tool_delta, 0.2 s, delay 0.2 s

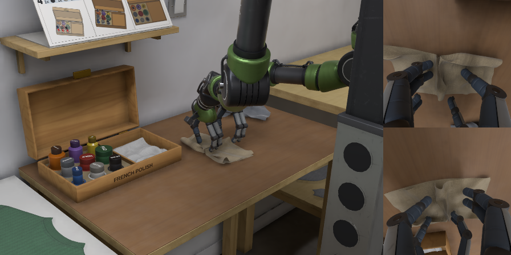R 130 663 1516, -8 99 -12, 66 -4 -75, 60, tips 0 -39 146, 12 38 147, -12 38 147. L 56 678 1481, 9 99 9, -65 -1 76, 53, tips 0 36 145, 12 -35 146, -12 -34 146. Base. Camera 1527, 0 39 92, 100 -1 0

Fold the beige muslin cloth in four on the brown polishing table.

R500500500500500500501t500500500i500500500m500500500 L503496505506500500492t500497500i500502500m500502500 B500500500
